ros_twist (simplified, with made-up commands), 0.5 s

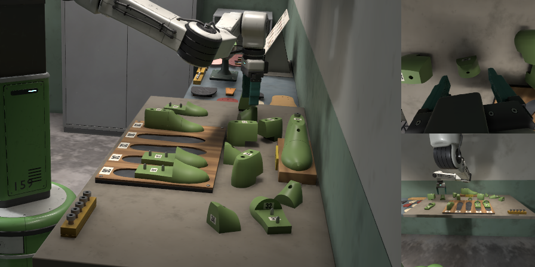R 487 513 84, 0 0 -100, 87 -49 0, 81. Base. Camera 1841 -812 566, -73 61 -31, 63 78 5

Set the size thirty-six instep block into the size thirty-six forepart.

twist: {linear: {x: 0.001, y: 0.001, z: -0.098}, angular: {x: 0.00, y: 0.00, z: 0.00}}
gripper: {position: 0.081}
cmd_vel: {linear: {x: 0.000, y: 0.000}, angular: {z: 0.000}}
